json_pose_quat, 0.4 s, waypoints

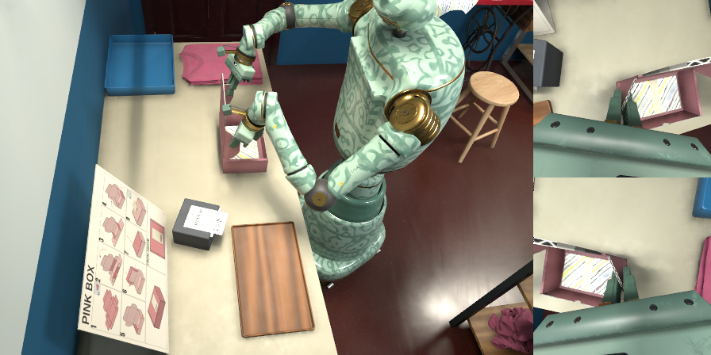R 517 -159 161, 36 17 -92, 39 -92 -1, 7. L 514 84 162, 37 -18 -91, -38 -92 2, 6. Base. Camera 603 947 1123, -14 -60 -79, -99 11 10
{"right": {"position": [0.517, -0.159, 0.161], "rotation": [0.047, -0.959, -0.196, -0.199], "gripper": 0.007}, "left": {"position": [0.514, 0.084, 0.162], "rotation": [0.053, 0.959, -0.189, 0.206], "gripper": 0.006}, "base": [0.000, 0.000, 0.000]}

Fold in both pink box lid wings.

{"right": {"position": [0.514, -0.150, 0.162], "rotation": [0.012, -0.978, -0.052, -0.202], "gripper": 0.008}, "left": {"position": [0.511, 0.074, 0.162], "rotation": [0.018, 0.977, -0.041, 0.208], "gripper": 0.008}}
